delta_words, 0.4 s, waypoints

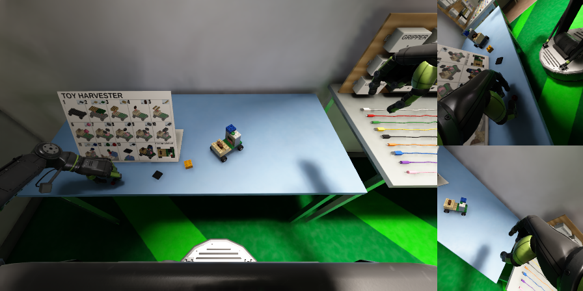R 359 245 306, 0 100 -1, -17 1 99, 27, tips 15 17 124, 15 76 125, 6 43 74, -10 41 66, -21 39 60. L -431 650 293, 0 100 -1, -99 0 -16, 12, tips 17 -28 107, 18 -66 108, 6 -44 74, -10 -41 66, -21 -39 60. Base. Head 0 54. Camera 1419, 0 81 59, 100 0 0

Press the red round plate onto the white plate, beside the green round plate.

R right 0 cw 1 open 1t500500500i500500500m500500499r500500499l501500500 L right 1 down 14 away 3 open 1t500501500i500500500m500500499r500500500l500500500 B499499501
